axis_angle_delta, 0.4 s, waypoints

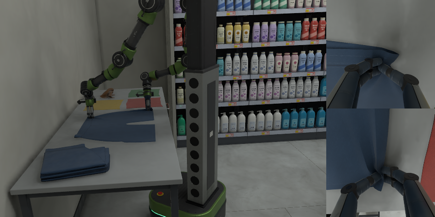R 344 -47 814, 0 0 -100, 59 -80 0, 0, tips 0 -6 140, 12 9 144, -12 10 144. L 606 270 816, 0 0 -100, 59 -81 0, 0, tips 0 3 140, 12 -5 144, -12 -5 143. Base. Camera -862 1609 1452, 52 -80 -30, -84 -53 -4

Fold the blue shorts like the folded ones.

right position: -0.1 0.0 -0.3; rotation: -0.06 1.00 0.07 0.2; thumb: 0.0 1.7 -0.9; index: 0.0 -1.5 -0.7; middle: 0.0 -1.5 -0.7
left position: -0.1 0.1 0.8; rotation: 0.36 0.89 0.26 0.2; thumb: 0.0 -1.6 -0.9; index: 0.0 1.5 -0.7; middle: 0.0 1.4 -0.7
base: 0.0 0.0 0.0
